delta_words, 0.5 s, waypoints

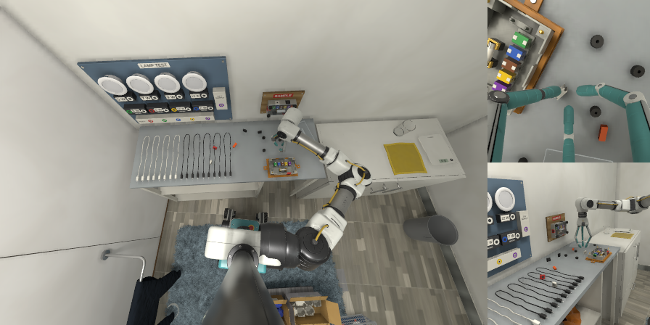R 220 975 460, 0 100 -1, -5 1 100, 26, tips 0 -19 200, 17 10 200, -17 10 200. Base. Camera 1041, 0 94 34, 100 0 0

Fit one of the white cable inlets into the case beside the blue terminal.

R right 18 up 1 near 3 cw 17 close 1t500500500i499500500m500500500 B500500500
